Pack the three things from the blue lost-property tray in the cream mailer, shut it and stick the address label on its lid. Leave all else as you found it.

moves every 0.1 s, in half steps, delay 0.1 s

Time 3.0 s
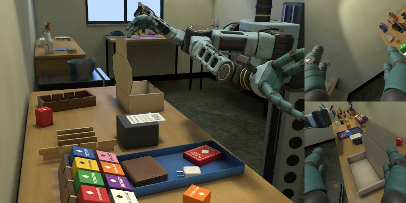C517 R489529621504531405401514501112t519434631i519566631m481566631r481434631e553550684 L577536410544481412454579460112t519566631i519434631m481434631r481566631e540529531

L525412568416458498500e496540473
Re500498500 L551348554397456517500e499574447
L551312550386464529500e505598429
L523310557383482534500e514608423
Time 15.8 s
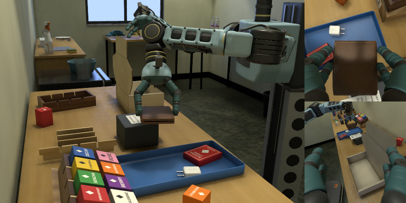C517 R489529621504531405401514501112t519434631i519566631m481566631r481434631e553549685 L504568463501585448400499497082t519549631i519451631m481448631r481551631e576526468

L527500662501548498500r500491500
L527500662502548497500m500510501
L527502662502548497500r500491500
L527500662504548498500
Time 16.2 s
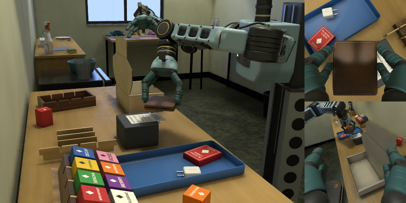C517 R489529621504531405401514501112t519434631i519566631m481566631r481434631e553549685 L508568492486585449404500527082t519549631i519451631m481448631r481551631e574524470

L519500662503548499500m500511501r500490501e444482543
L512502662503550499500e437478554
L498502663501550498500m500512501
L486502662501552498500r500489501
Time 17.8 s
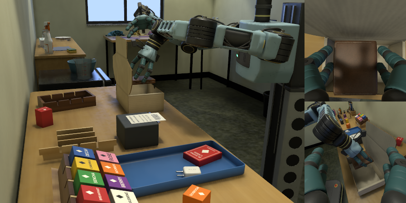C517 R489529621504531405401514501112t519434631i519566631m481566631r481434631e553549685 L482573583452586482467501594082t519549631i519451631m481449631r481551631e541522523

L496504514503504502500
Lr500485500
hold
Lm500516501r500484500
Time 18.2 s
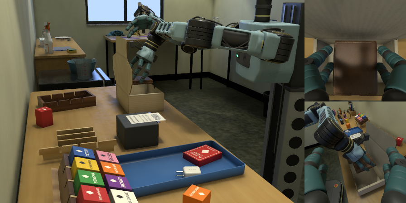C517 R489529621504531405401514501112t519434631i519566631m481566631r481434631e553549685 L481573585452586484468500595082t519549631i519451631m481449631r481551631e541523524

hold
L501498498
L500498496m500517501r500484500
hold
hold
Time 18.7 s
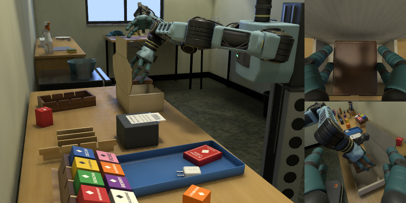C517 R489529621504531405401514501112t519434631i519566631m481566631r481434631e553549685 L481574585451586484469500595082t519549631i519451631m481449631r481550631e541523524

hold
L501528498m500518501r500483501
L501560498
L503586499
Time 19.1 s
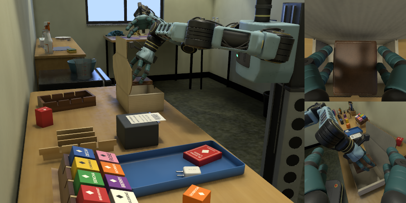C517 R489529621504531405401514501112t519434631i519566631m481566631r481434631e553549685 L481575585451586484469500595082t519549631i519451631m481449631r481551631e541523524

L503594499m500518501
L504594498
L504590498r500482501
L504572498
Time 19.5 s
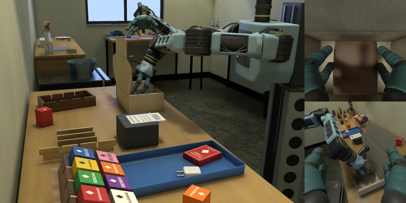C517 R489529621504531405401514501112t519434631i519566631m481566631r481434631e553549685 L481591585451586484468500595082t519549631i519451631m481450631r481551631e540530525

L504548498m500519501r500481501
L503524499m500519500r500481500
hold
L503502499
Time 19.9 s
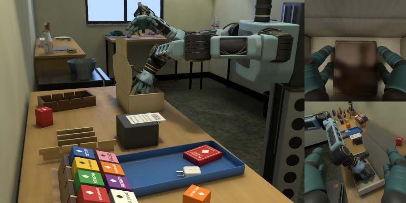C517 R489529621504531405401514501112t519434631i519566631m481566631r481434631e553549685 L481599585451586484468500595082t519549631i519451631m481450631r481551631e540535526

Lr500481500
Lr500480500
Lm500520500
L501498498
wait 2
Lr500480500
Lt500511500i500490500m500510503r500490503
Lt500517500i500483500m500501505r500499505
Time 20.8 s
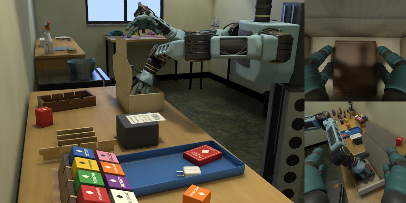C517 R489529621504531405401514501112t519434631i519566631m481566631r481434631e553549685 L481599585452586484468500595082t519549631i519451631m481449631r481550631e540535526

Lm500498505r500502505
Lm500497503r500505503
Lm500495501r500506501
Lm500494499r500508499
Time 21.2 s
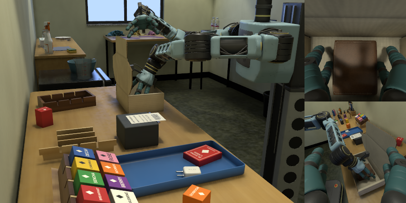C517 R489529621504531405401514501112t519434631i519566631m481566631r481434631e553549685 L481599585452586484468500595112t519566631i519434631m481445635r481555635e540535526

L504494498m500492497r500509496
L504480498m500492496r500507496
L504456498r500505497
L501426498
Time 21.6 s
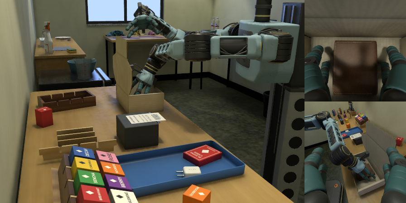C517 R489529621504531405401514501112t519434631i519566631m481566631r481434631e553549685 L481598585451586484469500595112t519566631i519434631m481438633r481563633e540534526

L502394497
L504366493500502500500
L511362472498508499500
L529390428498520499500
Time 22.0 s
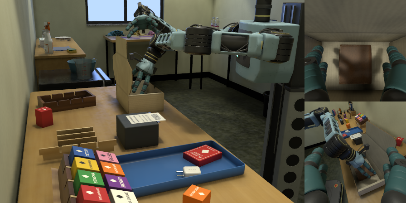C517 R489529621504531405401514501112t519434631i519566631m481566631r481434631e553549685 L481583585451586484469500595112t519566631i519434631m481434631r481566632e540527524

L547430385498532499500
L561466354499540497500
L567488341499544497500
L569498337499544497500
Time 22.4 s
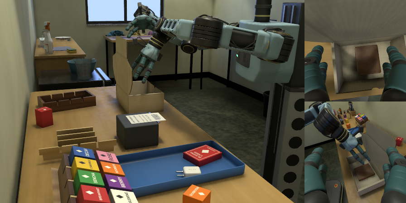C517 R489529621504531405401514501112t519434631i519566631m481566631r481434631e553549685 L488569568449586493486500599112t519566631i519434631m481434631r481566632e549521497

L569500337499546497500
L569502337498546496500
L569504337498546496500
L569504337498546496500
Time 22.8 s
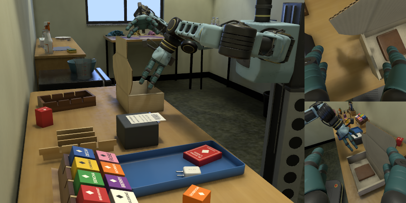C517 R489529621504531405401514501112t519434631i519566631m481566631r481434631e553549685 L497568545449586504509500600112t519566631i519434631m481434631r481566632e564524477

L569504337500546496500
L569506337499546497500
L569508337499546497500
L568508339499546497500
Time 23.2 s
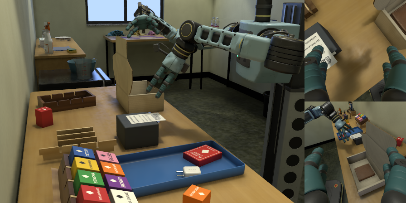C517 R489529621504531405401514501112t519434631i519566631m481566631r481434631e553549685 L508569519453587517534500594112t519566631i519434631m481434631r481566631e592531461

L566506338498546496500e621526497
L566506338498546496500e595524504
L566510338499546497500e572520506
L566514342499544497500e551514506
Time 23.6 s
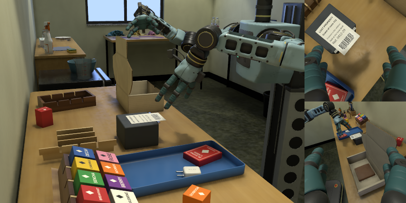C517 R489529621504531405401514501112t519434631i519566631m481566631r481434631e553549685 L520570490461588528560501580112t519566631i519434631m481434631r481566631e617536460

L563524350499540497500e534510506
L559540364498534499500e521510504
L553554380498526499500
L546568394498520499500
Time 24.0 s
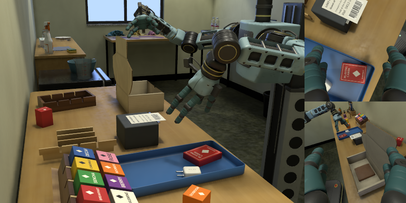C517 R489529621504531405401514501112t519434631i519566631m481566631r481434631e553549685 L529573469468588536574500567112t519566631i519434631m481434631r481566631e621538461

L539566413497514498500
L527546444
hold
L507506493498500499500
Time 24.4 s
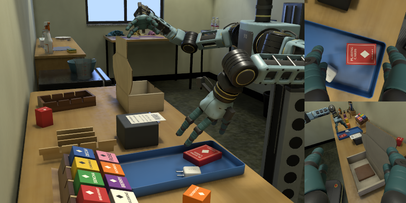C517 R489529621504531405401514501112t519434631i519566631m481566631r481434631e553549685 L535583454472588539581500559112t519566631i519434631m481434631r481566631e622538461

hold
hold
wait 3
L502498504
hold
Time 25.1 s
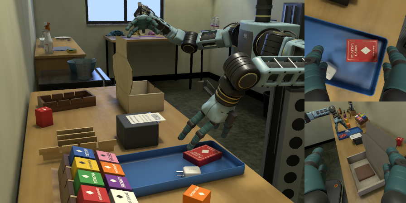C517 R489529621504531405401514501112t519434631i519566631m481566631r481434631e553549685 L536584453472588538581500559112t519566631i519434631m481434631r481566631e622538461

L501498503
L501498503
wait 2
L524506532499500502500
L545514562498502503500
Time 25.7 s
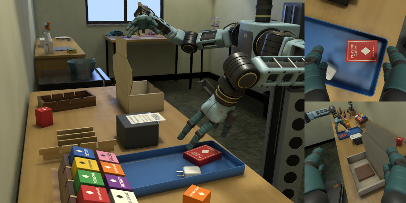C517 R489529621504531405401514501112t519434631i519566631m481566631r481434631e553549685 L536584454472588538581500559112t519566631i519434631m481434631r481566631e622538461

L564522589497502505500e587518527
L566528593e587520532
L552544574e564518527
L534558548
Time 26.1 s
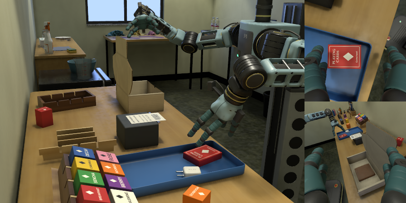C517 R489529621504531405401514501112t519434631i519566631m481566631r481434631e553549685 L545588466471588536581503559112t519566631i519434631m481434631r481566631e634540464

L517554525500500500500
L508540510
L503520499
L498508492
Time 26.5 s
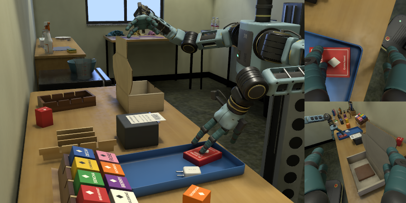C517 R489529621504531405401514501112t519434631i519566631m481566631r481434631e553549685 L547596470470588536581503559112t519566631i519434631m481434631r481566631e639541467

L494504484
L491502477
L490502472
L490502472
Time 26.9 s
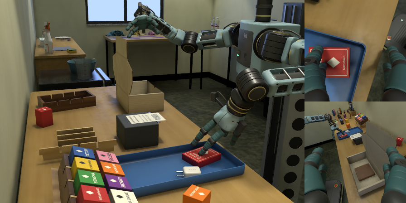C517 R489529621504531405401514501112t519434631i519566631m481566631r481434631e553549685 L546596468470588536581504559112t519566631i519434631m481433631r481566631e638541466

L492502478
L496500488m500502501
L499492494
L500478500
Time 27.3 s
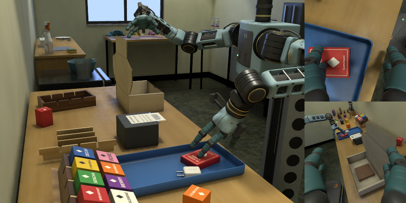C517 R489529621504531405401514501112t519434631i519566631m481566631r481434631e553549685 L545596465470588536581504559112t519566631i519434631m481434631r481566631e636541465

L500458500
L498442499
L484444480501500498500m500499500e473502490
L467456460504500498500e448496481
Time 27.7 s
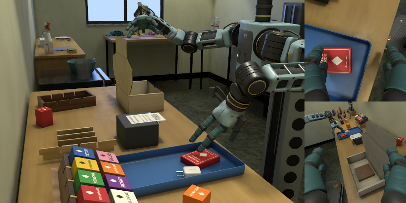C517 R489529621504531405401514501112t519434631i519566631m481566631r481434631e553549685 L545589464470588536581503559112t519566631i519434631m481435632r481566631e635540465

L451468443505500496500e430490476
L446474439e422484476
L460482455
L479488477498500499500
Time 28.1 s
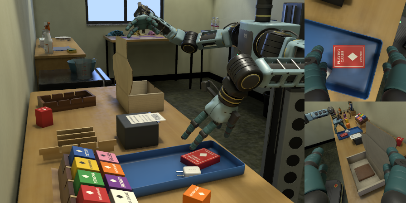C517 R489529621504531405401514501112t519434631i519566631m481566631r481434631e553549685 L537585456472588539581500559112t519566631i519434631m481434632r481566631e626539462

L495494492498500499500
hold
hold
hold
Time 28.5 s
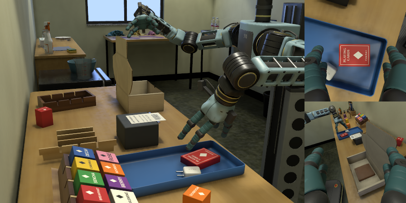C517 R489529621504531405401514501112t519434631i519566631m481566631r481434631e553549685 L536584454473588538581499559112t519566631i519434631m481434632r481566631e622538461

L494538513t500488500i500512500m500512500r500488500
L487572525
L485584526t500490499i500511499m500510499r500490499
L489570521t500497499i500509499m500509499r500492499
L496544514t500496499i500504499m500503499r500497499
